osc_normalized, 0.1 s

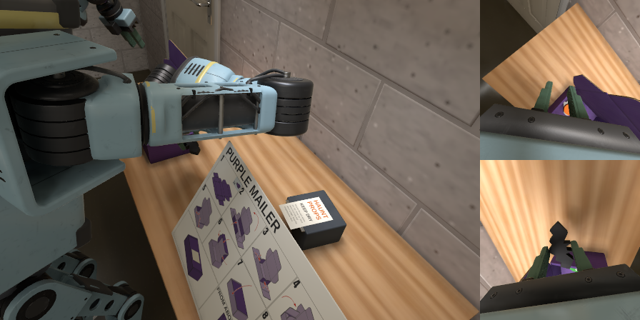R 388 -150 128, 31 -7 -95, -88 37 -31, 42. L 584 215 253, 46 -11 -88, 4 -99 14, 30. Base. Camera -140 -593 677, 66 34 -67, 51 -86 6

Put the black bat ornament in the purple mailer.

[0.033, 0.173, -0.008, -0.005, 0.017, 0.018, 0.29, 0.000, 0.000, 0.000, 0.000, 0.000, 0.000, 0.46, 0.000, 0.000, 0.000]
